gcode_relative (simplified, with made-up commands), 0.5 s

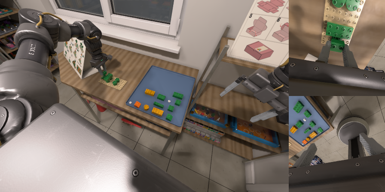R 468 -131 286, -5 21 -98, -32 -93 -18, 110. L 517 615 73, 0 0 -100, -100 -8 0, 30. Camera 115 38 621, 53 31 -79, 51 -86 0

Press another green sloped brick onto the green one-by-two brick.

T2 G91 G1 X0.6 Y-2.2 Z-19.8 A0.0 B0.0 C0.0 S1.5
